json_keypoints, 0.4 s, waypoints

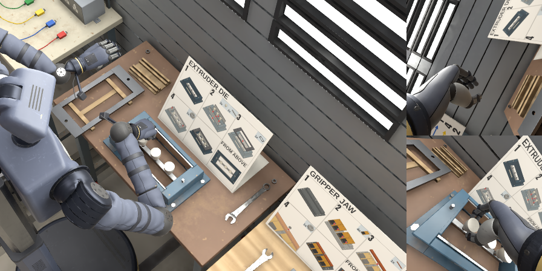R 424 39 922, 0 -1 -100, 98 17 0, 35, tips 15 21 125, 24 72 126, 7 71 126, -10 42 56, -22 42 51. L 516 319 1052, 79 21 -58, -60 43 -67, 20, tips 15 -29 124, 21 -64 125, 4 -64 125, -12 -65 121, -28 -66 109. Base. Camera -118 -780 2677, 36 34 -87, 76 -65 6
{"right": {"points": [423.6, 39.9, 1042.3, 396.5, 33.8, 922.4, 451.1, 43.5, 922.3], "thumb": [15.5, 21.2, 124.8], "index": [24.1, 71.7, 125.5], "middle": [6.5, 71.5, 125.7], "ring": [-9.7, 41.9, 56.0], "little": [-21.9, 42.1, 50.7]}, "left": {"points": [421.6, 293.1, 1121.2, 504.3, 327.2, 1038.7, 528.5, 309.8, 1065.6], "thumb": [15.0, -29.1, 124.3], "index": [20.8, -64.3, 125.3], "middle": [3.8, -64.2, 125.0], "ring": [-12.3, -64.9, 121.3], "little": [-28.1, -66.4, 109.4]}, "base": [0.0, 0.0, 0.000]}

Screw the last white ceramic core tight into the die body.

{"right": {"points": [423.8, 39.4, 1041.6, 408.9, 10.1, 921.9, 437.6, 66.6, 921.3], "thumb": [15.5, 18.1, 124.8], "index": [24.1, 75.1, 125.6], "middle": [6.5, 74.8, 125.8], "ring": [-9.7, 40.6, 63.4], "little": [-20.9, 39.9, 57.0]}, "left": {"points": [421.7, 292.5, 1121.9, 504.5, 326.6, 1039.6, 528.5, 309.3, 1066.2], "thumb": [15.1, -29.1, 124.3], "ring": [-12.4, -64.5, 121.4], "little": [-28.0, -66.5, 109.4]}, "base": [-0.1, 0.0, 0.000]}
